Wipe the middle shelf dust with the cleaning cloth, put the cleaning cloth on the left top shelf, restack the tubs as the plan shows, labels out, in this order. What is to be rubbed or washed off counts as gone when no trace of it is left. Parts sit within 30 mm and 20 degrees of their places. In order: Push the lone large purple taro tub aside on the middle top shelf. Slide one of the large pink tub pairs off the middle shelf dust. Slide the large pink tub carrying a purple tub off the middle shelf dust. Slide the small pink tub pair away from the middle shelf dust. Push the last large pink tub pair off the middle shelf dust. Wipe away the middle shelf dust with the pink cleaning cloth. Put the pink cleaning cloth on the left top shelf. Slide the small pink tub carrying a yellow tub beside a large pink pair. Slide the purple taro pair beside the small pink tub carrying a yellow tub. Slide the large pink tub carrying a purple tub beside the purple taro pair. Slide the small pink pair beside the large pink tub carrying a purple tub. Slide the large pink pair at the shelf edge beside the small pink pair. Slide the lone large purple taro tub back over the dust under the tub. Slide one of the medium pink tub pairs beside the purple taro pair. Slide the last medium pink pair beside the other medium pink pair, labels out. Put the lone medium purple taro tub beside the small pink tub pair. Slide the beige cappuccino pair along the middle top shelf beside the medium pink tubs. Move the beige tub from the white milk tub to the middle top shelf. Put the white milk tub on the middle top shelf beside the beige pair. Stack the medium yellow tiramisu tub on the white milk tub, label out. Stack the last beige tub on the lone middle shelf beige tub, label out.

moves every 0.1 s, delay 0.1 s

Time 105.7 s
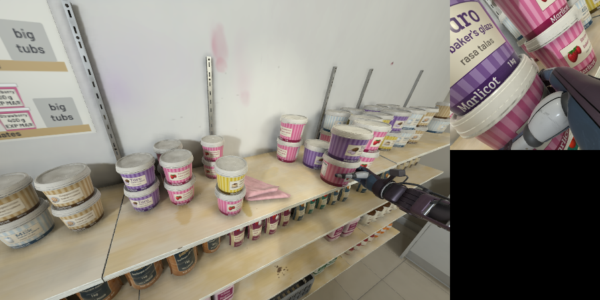C525 R613579375425517564565500576080t512492604i518596599m503595603r489593600l476589585e610555268 E507525

hold
hold
R499499499500500500500
hold
Rt501531502i500493502m500487502r501492503
hold
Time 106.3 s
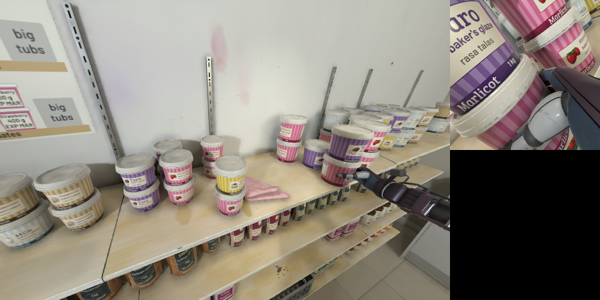C525 R613579375425517564565500576080t512492604i518597599m503595603r489593600l476589585e610556268 E507525

R498499499500500500500
Rr500490503
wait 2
Rt500521503i500495502m500491502r500494502
Rt500506502i500499501m500497501r500498501l500501500
Rt500499499i500501499m500501499r500501499l500501499
Rt500497498i500503497m500503497r500503498l500503498
Rt500495497i500506496m500506496r500506496l500506495
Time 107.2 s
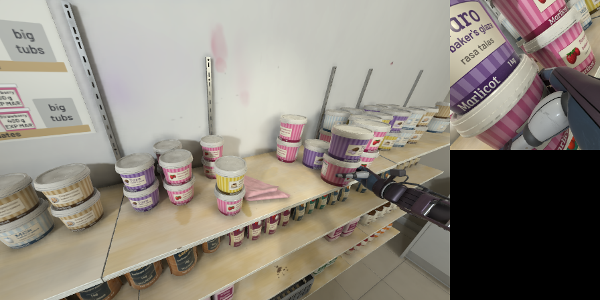C525 R613579375425517564565499576080t512490603i518598599m503597602r489594600l476590584e610556268 E507525

Rt503483490i500511493m500510492r500514490l499513488
Rt500483490i500509494m500509493
Rt499488492i500504497r500507494
Rt499494495i500500501r500502498
Rt500498498i500499501
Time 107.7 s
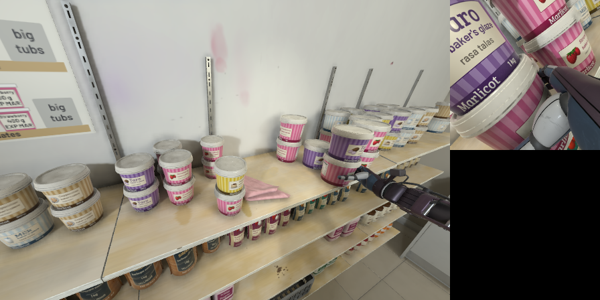C525 R613579375425517564565500576080t513474594i518608591m503607594r489608590l475602574e609556268 E507525

Rt500499499l500501499
hold
hold
R507497492500502500500
R514493483499503500500
R515486468500505498500
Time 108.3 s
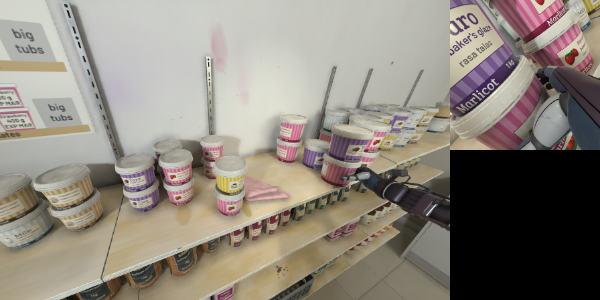C525 R615579374426517565566500575080t513472592i518607592m503608593r489608590l475603572e610556267 E507525

R507478457500506497500
R493473451501506495500
R481471454501504495500
R477477467501502496500
R479486482500500497500
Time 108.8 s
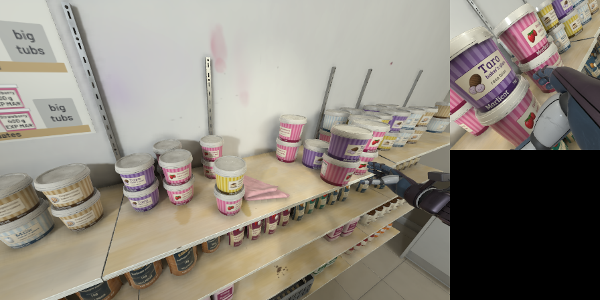C525 R614568355433521572573495569080t513472592i518607592m503608593r489608590l475603572e619552245 E507525

R482492491500498498500
R484492494
R484491492500498499500
R483490491500498498500
R471487491499495497500e501502493
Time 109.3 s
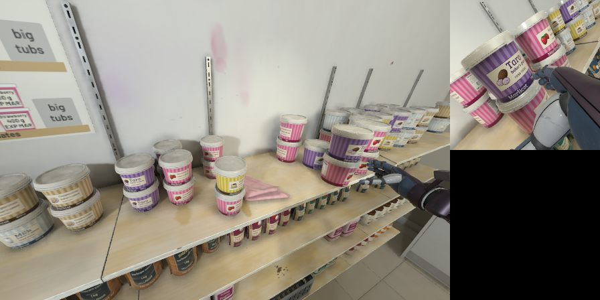C525 R607563349433522571571493570080t513472592i518607592m503608593r489608590l475603572e620551236 E507525

R456483494499492497500e500502499
R441483499497488497500e498498508
R433480505497484497500e496488518
R439486512497485497500e494483526
R439487514498484498500e492484531
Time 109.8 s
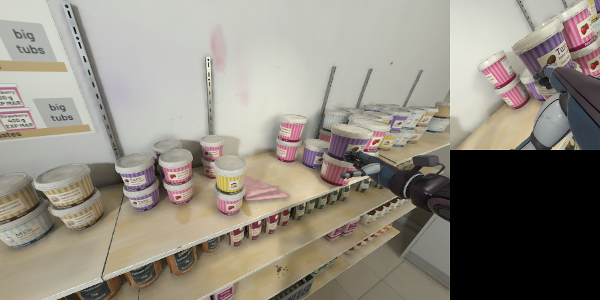C525 R585556348424527558559493581080t513472592i518607592m503608593r489608590l475603572e620549238 E507525

R440487515498484498500e490487534
R441487515498484499500
R441486516498484498500
R441486515497484498500
R442487515497484498500
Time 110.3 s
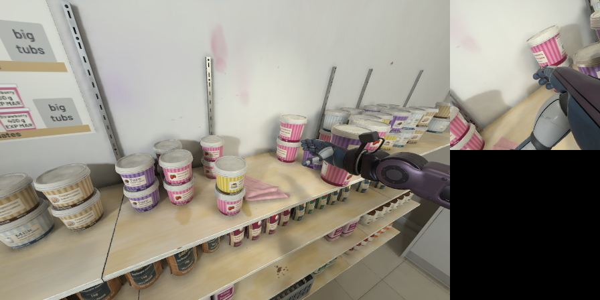C525 R557550355412532535535494593080t513472592i518607592m503608593r489608590l475603572e614543254 E507525

R441487515498484499500
R442487516498485499500
R442486516498485499500e469498543
R445487515498485498500e466498541
R448488513498486498500
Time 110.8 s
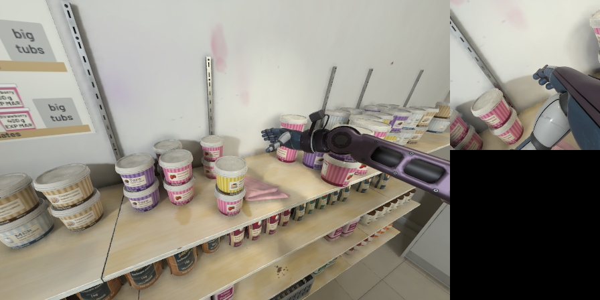C525 R529544361407535509509498600080t513472592i518607592m503608593r489608590l475603572e602542275 E507525

R457490510498489499500
R468492507499492499500
R482495503
R492498500500498500500
hold
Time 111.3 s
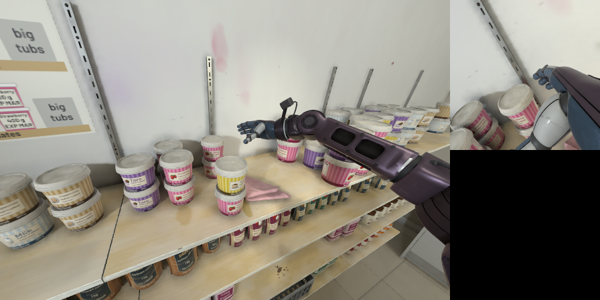C525 R514540365407537494494501600080t513472592i518607592m503608593r489608590l475603572e589542288 E507525

hold
hold
B501498501
B504491507
B509480516
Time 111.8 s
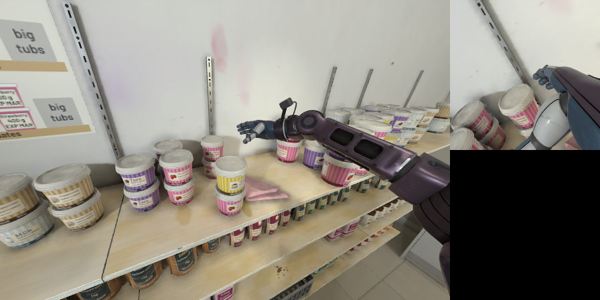C525 R513540365407537494494501600080t513472592i518607592m503608593r489608590l475603572e589543288 E507525

B514468526
B519458534
B523451540
B525446543
R499500501 B525445544
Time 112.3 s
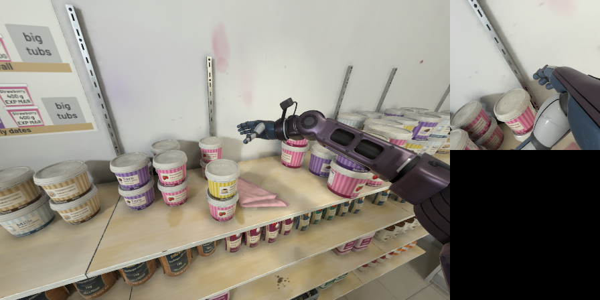C525 R514540365407537494494500600080t513472592i518607592m503608593r489608590l475603572e587543287 E507525

B524447543
B522453539
B518461532
B514470525
B508482514
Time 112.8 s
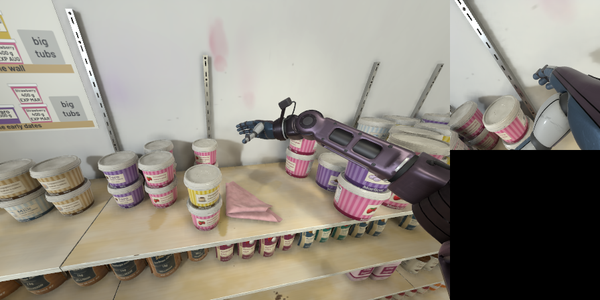C525 R513540365407537494494501600080t513472592i518607592m503608593r489608590l475603572e586542287 E507525

hold
hold
hold
hold
hold
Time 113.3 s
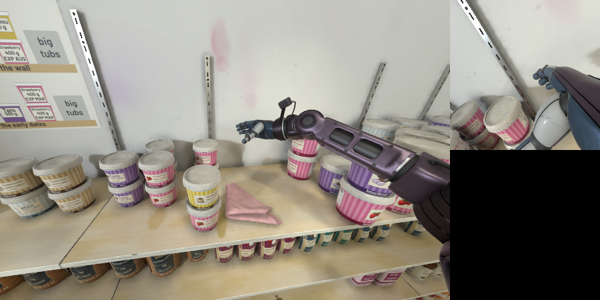C525 R513540365407537494494500600080t513472592i518607592m503608593r489608590l475603572e589542289 E507525

hold
hold
hold
hold
hold
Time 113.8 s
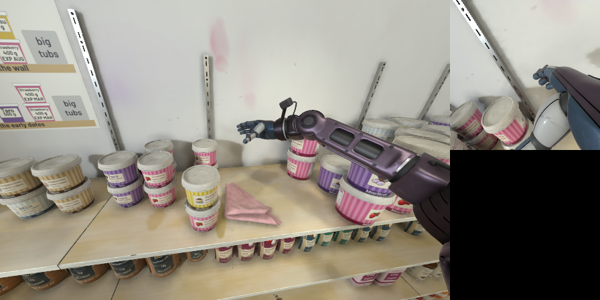C525 R513540365407537494494501600080t513472592i518607592m503608593r489608590l475603572e588543288 E507525

hold
R498509502t500505505i500491507m500491507r500491507l501492508
R496520506t500512508i500488509m500488509r500488509l501489510
R493535511t500511507i500488508m500488508r500488508l501489510
R492545515t500508505i500486508m500487507r500487507l501490508
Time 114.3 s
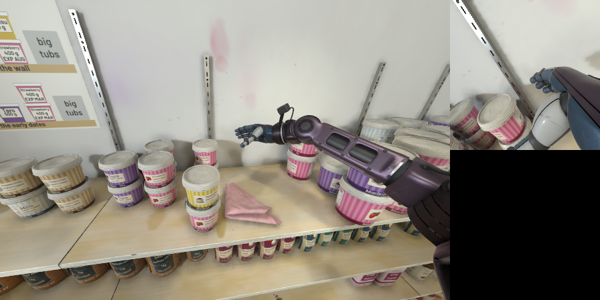C525 R513545367407537494494501600080t512478597i518599599m503599600r489599597l476595580e588545289 E507525

R491554517t500504502i500487505m500487504r500487504l501490507
R491555517t500503502i500487504m500488503r500488503l501489506
R492552516t500504502i500488502m500489501r500488501l500492504e487532511
R492547514t500506503i500492499m500488500r500488500e485529509
R493538511t500513503m500488500r500489500l500496502e487523506
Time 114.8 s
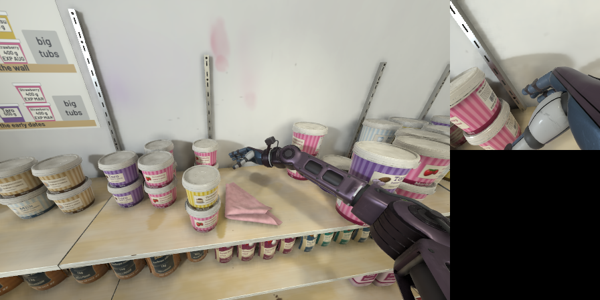C525 R509570375407537494493501600080t512487602i517577607m503581605r489581602l477581589e583560294 E507525

R495527508t500512502m500495500r500496500l500492502
R497514504t500510501m500496500r500496500l500493502
Rt500512500i500496500m500498500
Rt500508501i500494500m500496500
Rt500503500i500496500m500499500
